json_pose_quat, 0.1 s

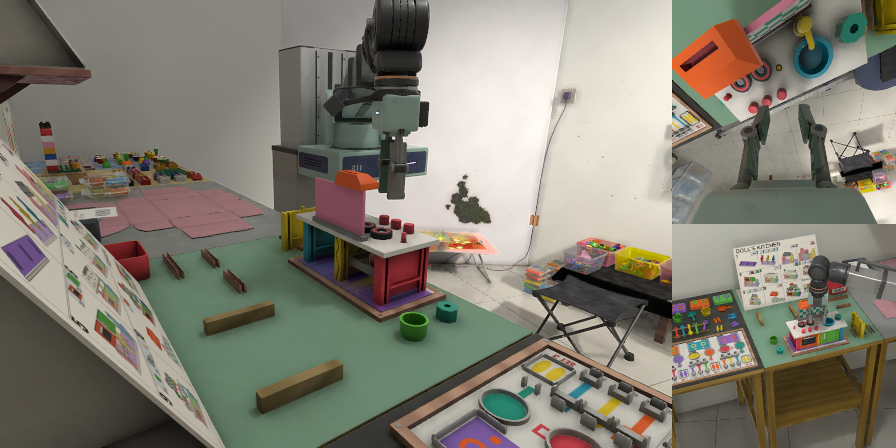R 603 -346 150, 0 0 -100, -91 42 0, 38. Camera 1064 -766 269, -79 54 -28, 56 83 1
{"arm": {"position": [0.603, -0.346, 0.150], "rotation": [0.001, -0.539, 0.843, -0.001], "gripper": 0.038}}

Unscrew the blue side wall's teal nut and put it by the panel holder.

{"arm": {"position": [0.562, -0.349, 0.148], "rotation": [0.001, -0.443, 0.896, -0.001]}}
